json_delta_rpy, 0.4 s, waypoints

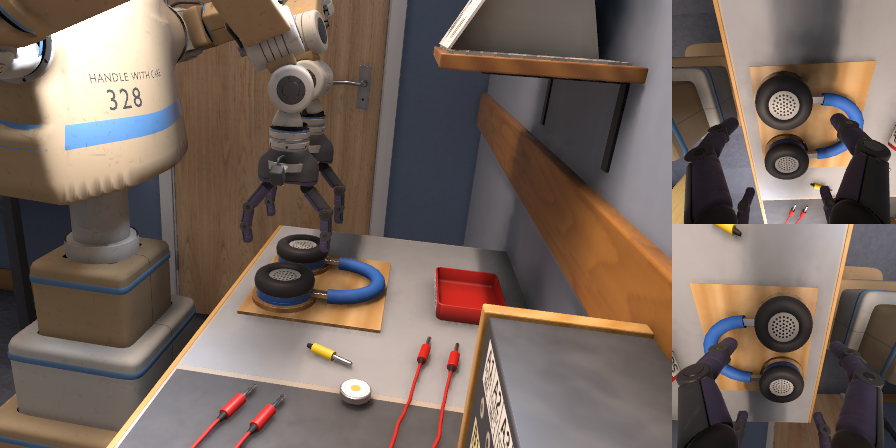R 367 -66 103, 0 0 -100, -100 0 0, 109, tips 0 -63 146, 0 63 147. L 366 70 104, 0 0 -100, 100 1 0, 109, tips 0 63 146, 0 -63 147. Base. Camera 557 -835 419, -14 93 -34, 98 17 6

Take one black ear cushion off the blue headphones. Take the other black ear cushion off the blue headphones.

{"right": {"position": {"x": -0.4, "y": -1.6, "z": -61.9}, "rotation": {"roll": -0.2, "pitch": -0.2, "yaw": 0.0}, "thumb": {"thumb_x": 0.0, "thumb_y": -0.2, "thumb_z": -0.1}, "index": {"index_x": 0.0, "index_y": 0.4, "index_z": -0.1}}, "left": {"position": {"x": -0.2, "y": -1.9, "z": -62.9}, "rotation": {"roll": 0.0, "pitch": 0.2, "yaw": -0.1}, "thumb": {"thumb_x": 0.0, "thumb_y": 0.2, "thumb_z": 0.0}, "index": {"index_x": 0.0, "index_y": -0.3, "index_z": -0.1}}}
